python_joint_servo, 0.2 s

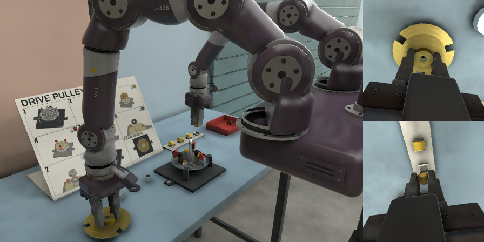R joints 0 60 20 62 0 37 -90, 557 -187 901, 1 0 -100, 100 0 1, 19. L joints 32 47 32 92 0 10 -32, 366 377 869, -1 0 -100, 0 -100 0, 34. Torso joints 823. Base. Camera -162 676 1344, 64 -68 -36, -73 -68 0
right.servo_j([-0.002, 1.051, 0.350, 1.082, 0.001, 0.647, -1.574])
right.gripper.move(0.019)
left.servo_j([0.553, 0.815, 0.551, 1.602, 0.005, 0.179, -0.554])
left.gripper.move(0.034)
torso.move(0.823)
base.move(0.000, 0.000, 0.000)

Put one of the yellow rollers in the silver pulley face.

right.servo_j([-0.030, 0.960, 0.371, 1.158, -0.001, 0.647, -1.522])
right.gripper.move(0.010)
left.servo_j([0.553, 0.813, 0.550, 1.603, 0.005, 0.180, -0.554])
left.gripper.move(0.000)
